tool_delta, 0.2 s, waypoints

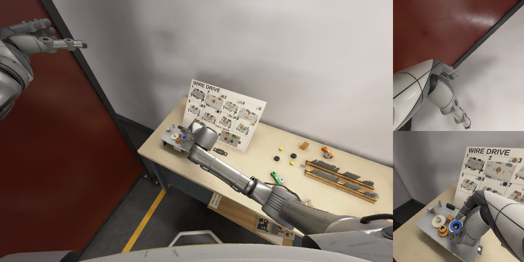R -56 654 484, -54 83 11, 25 3 97, 21, tips 14 21 134, 17 67 135, 7 49 68, -11 47 60. L -315 146 405, 51 10 85, 85 7 -52, 104, tips 9 10 133, 25 -112 135, 6 -113 135, -11 -113 131. Base. Camera 781, 0 78 62, 100 0 0

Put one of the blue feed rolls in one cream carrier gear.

R497500505500499500485t502519496i503483494m500500500r500499500 L500500500500500500500 B500500500
